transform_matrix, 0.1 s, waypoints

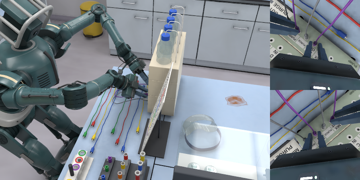R 557 115 77, 72 35 -61, 0 87 50, 19. L 559 208 77, 71 -36 -61, 2 87 -49, 20. Base. Camera 757 -1024 1048, -17 75 -64, 98 21 0
right matrix: -0.699 0.002 0.715 0.557 0.358 0.866 0.348 0.115 -0.619 0.500 -0.606 0.077; gripper: 0.019
left matrix: -0.707 0.020 0.707 0.559 -0.333 0.872 -0.358 0.208 -0.624 -0.488 -0.610 0.077; gripper: 0.020
base: 0.000 0.000 0.000

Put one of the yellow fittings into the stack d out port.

right matrix: -0.702 0.013 0.712 0.530 0.368 0.862 0.348 0.102 -0.609 0.507 -0.610 0.100
left matrix: -0.708 0.013 0.706 0.533 -0.339 0.871 -0.356 0.221 -0.620 -0.491 -0.612 0.099
base: 0.001 0.000 -0.001
